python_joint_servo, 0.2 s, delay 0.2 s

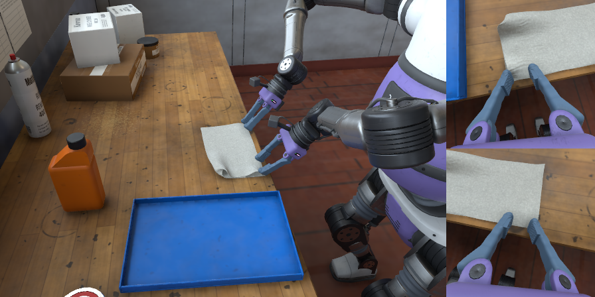R joints 82 54 -119 120 -163 50 106, 489 -217 24, 65 16 -74, 1 -98 -21, 29. L joints 84 11 -118 104 -150 67 122, 489 -12 24, 65 -16 -74, 0 -98 20, 30. Torso joints 233. Camera 709 722 645, -12 -79 -60, -99 15 0
right.servo_j([1.439, 0.934, -2.083, 2.096, -2.838, 0.874, 1.853])
right.gripper.move(0.029)
left.servo_j([1.465, 0.188, -2.061, 1.815, -2.622, 1.169, 2.137])
left.gripper.move(0.030)
torso.move(0.233)

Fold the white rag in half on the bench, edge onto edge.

right.servo_j([1.406, 1.012, -2.052, 2.093, -2.831, 0.825, 1.788])
right.gripper.move(0.030)
left.servo_j([1.458, 0.188, -2.064, 1.806, -2.624, 1.158, 2.137])
